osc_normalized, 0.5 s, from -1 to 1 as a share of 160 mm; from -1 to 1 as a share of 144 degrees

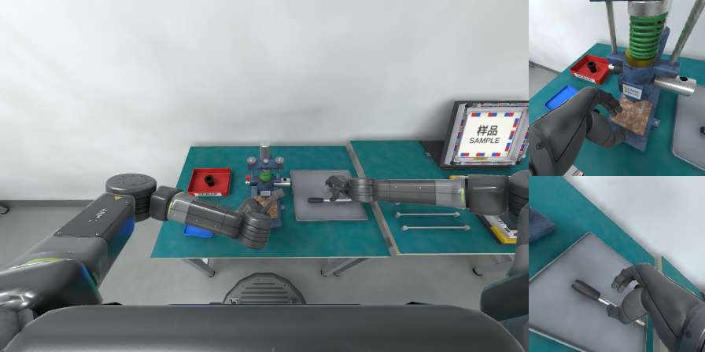R 463 -281 805, 0 1 -100, 100 1 0, 32, tips 15 24 124, 24 70 125, 6 70 125, -10 40 66, -21 39 60. L 359 5 859, 27 -40 -88, -70 -70 11, 32, tips 15 -23 124, 24 -70 125, 7 -70 125, -10 -40 66, -21 -39 59. Base. Head 0 52. Camera 69 -2 1445, 61 0 -79, 0 -100 0

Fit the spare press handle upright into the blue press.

[-0.007, -0.004, -0.093, 0.000, 0.000, 0.000, 0.33, 0.000, 0.000, 0.000, 0.000, 0.000, 0.000, 0.000, 0.000, 0.000, 0.000, 0.000, 0.000, 0.000, 0.000, 0.000, -0.001, -0.005, 0.006, 0.000, 0.000, 0.000, 0.33, 0.000, 0.000, 0.000, 0.000, 0.000, 0.000, 0.000, 0.000, 0.000, 0.000, 0.000, 0.000, 0.000, 0.000, 0.000, 0.000, 0.000, 0.000, 0.000, 0.000]
